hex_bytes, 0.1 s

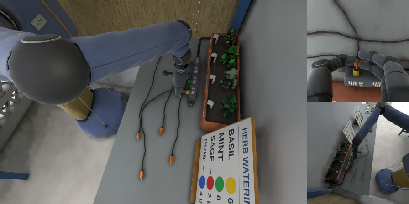R 66 745 463, 0 100 -1, 23 1 97, 5, tips 0 -16 159, 15 10 160, -15 13 161. Base. Camera 785, -9 88 47, 99 10 0

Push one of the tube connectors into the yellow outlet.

7EC7FE7FB800800800FFF800800800800800800800800800800800800
